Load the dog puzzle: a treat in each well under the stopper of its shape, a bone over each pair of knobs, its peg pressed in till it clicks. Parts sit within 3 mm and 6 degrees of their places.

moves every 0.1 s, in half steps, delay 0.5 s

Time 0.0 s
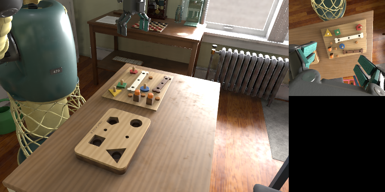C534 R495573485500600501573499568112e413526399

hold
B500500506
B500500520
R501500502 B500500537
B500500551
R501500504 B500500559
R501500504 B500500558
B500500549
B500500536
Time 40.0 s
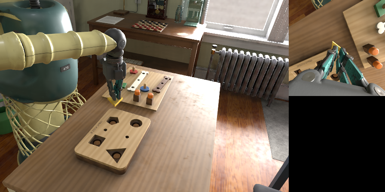C534 R480626432500600501588500548008e390556354

R515500393498496500500e468524486
R515500397498496500500
R516502403
R514506418498498500500
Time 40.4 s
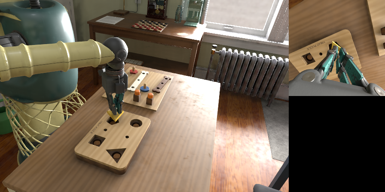C534 R483626411500600501587500550008e379560349

R510512434498498500500
R506516455
R505516477
R503510494
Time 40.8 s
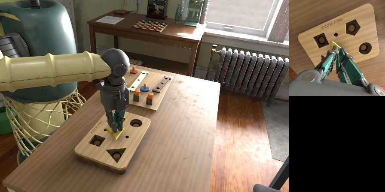C534 R486626388500600501585500552008e373565347

hold
hold
hold
hold
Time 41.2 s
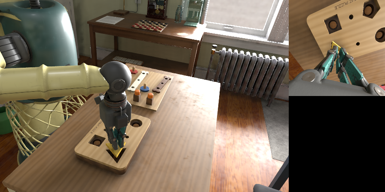C534 R488629374500600500585500553008e371567346

hold
R502498502
hold
R502498502500498500500
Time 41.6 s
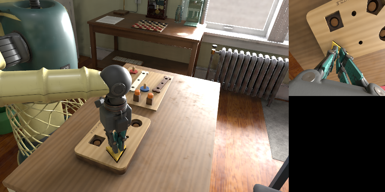C534 R488630374500600500585500553008e371567346

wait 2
R500508502
R500516502500498500500
R500518500
R500516500
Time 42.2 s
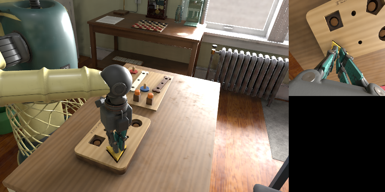C534 R488630374500600500584500554008e372567346

R500514500
hold
hold
hold
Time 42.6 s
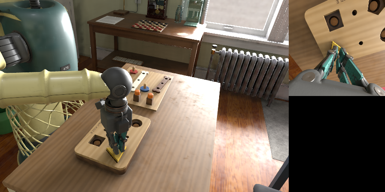C534 R488632375500600500584500555008e372568346

R500500500500500498526
R500500500
hold
hold
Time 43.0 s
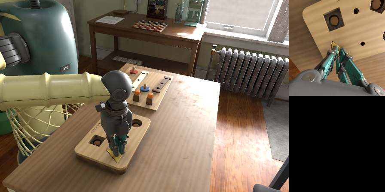C534 R488634374500600500584500555008e372569346

R500496500
R498476500
R499454504
R499438520
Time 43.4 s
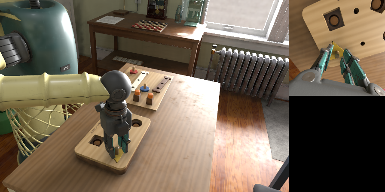C534 R488634374501600500584499555034e372569346

R500434544e511476509
R499456573
R496482593
R493494602
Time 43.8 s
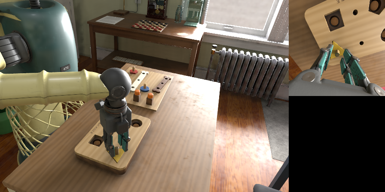C534 R488627375501600500584499555034e371567346

R493498604
R495500603
R495500605
R495500605e547482518
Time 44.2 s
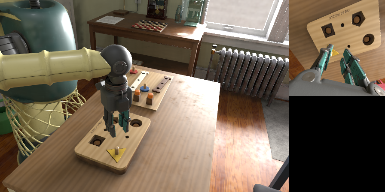C534 R487619392501600500584499555034e374562348

R495502605e553484522
R495502605e553482524
R495500603e556478529
R493500606e559476533
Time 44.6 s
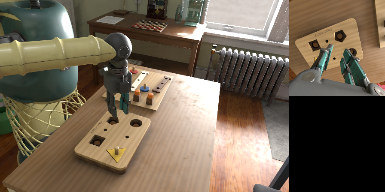C534 R486619412501600500584500555034e382556351

R495500605e561476537
R495500603e564478540
R495500603e564478542
R493500604e565476548
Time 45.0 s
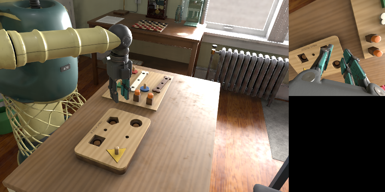C534 R485619435501600500584500555034e394552357

R495500603e565476554
R495500603500500500500e566476558
R495504603
R496514599
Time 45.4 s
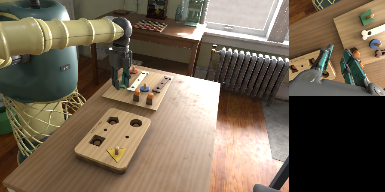C534 R484619458500600500584500555034e408546366

R497524587
R497540559
R498550529
R499544510
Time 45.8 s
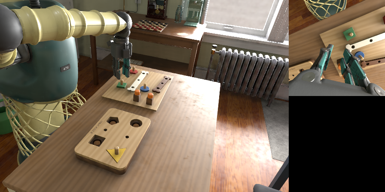C534 R482619484500600499584500555034e423540379

R500528502
R500514500
R500504500
hold
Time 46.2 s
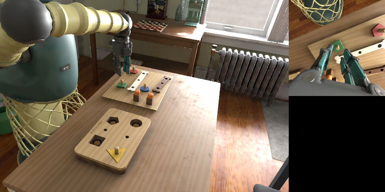C534 R482627495500600500584500555034e434540389

hold
R500518498
R500534496
R500532498
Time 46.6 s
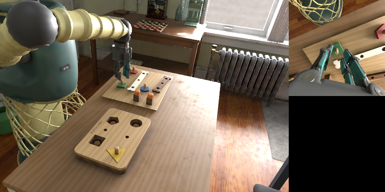C534 R482631495500600500584500555034e436542389

R500522500
R500510502
hold
R500500500
R500500500500500500466
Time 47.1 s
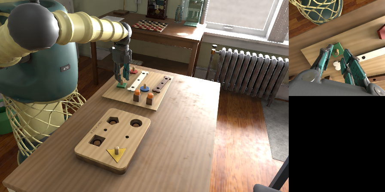C534 R482636494500600500584500555034e437545388

hold
hold
hold
hold
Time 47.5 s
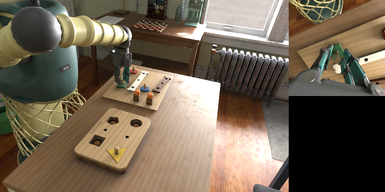C534 R482638495500600500584500555034e437545388

hold
hold
hold
R500478498
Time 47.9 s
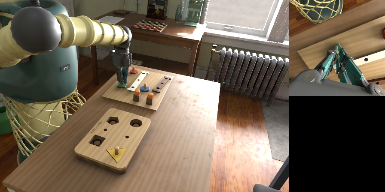C534 R482638495500600500584500555008e437545388

R499456490500502500500
R495448462500504500500
R492454433500506500500
R489468411500508500500
R488482403500508502500
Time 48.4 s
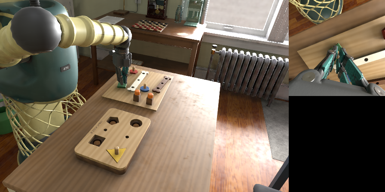C534 R482636494500600500584500555008e437545388

R488494403500508502500e425522435
R490500401498506500500e426524439
R489500399498506500500
R487500399498508500500
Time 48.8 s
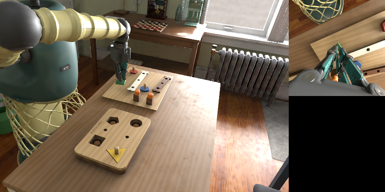C534 R480626478501600501586499550008e423542378

R487500399498508500500
R489500399498508500500
R489500399498508500500
R490500401498508500500
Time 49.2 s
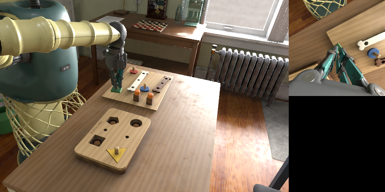C534 R477626456500600501589499546008e406547364

R490498401498506500500e428530469
R490500401500506502500
R490502401500508502500
R490500401498508500500
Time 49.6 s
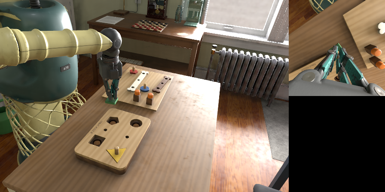C534 R474626433501600501592499540008e387552355

R490500404498506498500
R491502410498506500500
R493506424498506500500
R495510440498504500500
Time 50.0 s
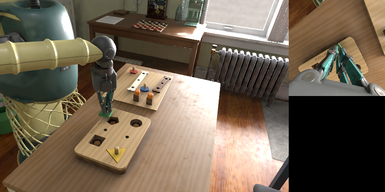C534 R472626411500600501594500535008e371558349

R495514460498504500500
R498516480
R501510494
hold
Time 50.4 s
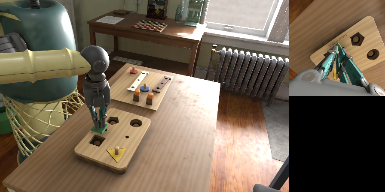C534 R470627394500600501595499531008e360562346

hold
hold
R502508502e504510498
R502514502
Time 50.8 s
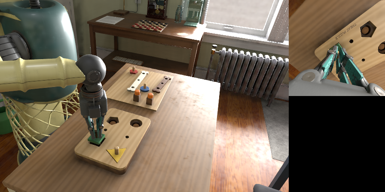C534 R469630388500600501596500529008e357564345

R502518502
R500516502
R500514502
R502508500
hold
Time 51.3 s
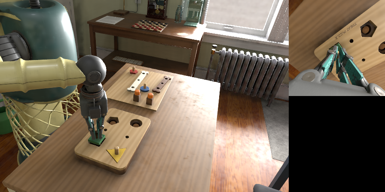C534 R470631388500600500596500529008e358566345

hold
R500500502500500500526
hold
hold
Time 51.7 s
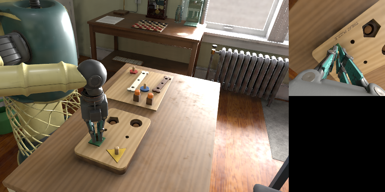C534 R470634388500600500596500529008e358567345

hold
R500498500
hold
R500486500
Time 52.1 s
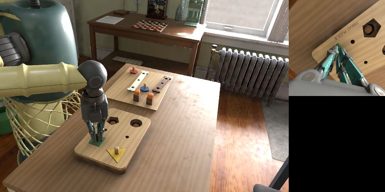C534 R470634388500600501596500529014e358567345

R500464500
R503442508
R507424521
R518430544
R531454573
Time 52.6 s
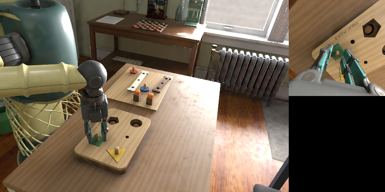C534 R470634388500600501596500529034e358566345

R539478590e573468519
R540492596e579476520
R540498598500502500500
R540500598
